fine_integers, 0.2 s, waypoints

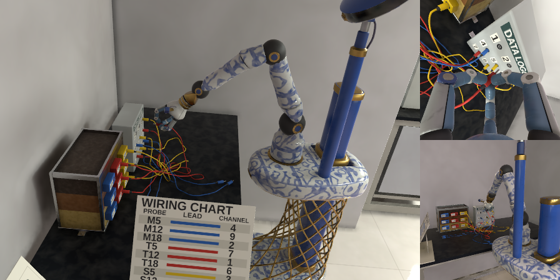R 622 -106 217, 66 -17 -73, 16 -92 35, 11, tips 0 -14 132, 10 5 131, -12 8 132. Base. Camera 677 1334 990, -17 -85 -50, -99 15 7
62216,-10599,21695,26572,3959,9666,1052,0,-1433,13203,982,516,13102,-1217,761,13206,0,0,0

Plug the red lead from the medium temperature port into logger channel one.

66159,-9663,19099,26402,4465,10269,0,0,-1082,12987,996,522,13138,-854,339,12904,-6,-3,0
